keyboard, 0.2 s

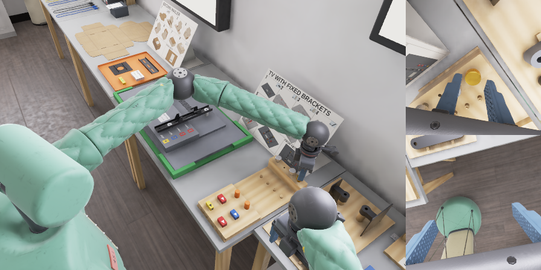R 211 730 333, 0 100 0, 54 0 -84, 110. L 373 923 749, 0 100 0, -30 0 -95, 34. Camera 1019, 0 69 72, 100 0 0

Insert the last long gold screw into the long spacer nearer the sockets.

L> d1 f13 w1
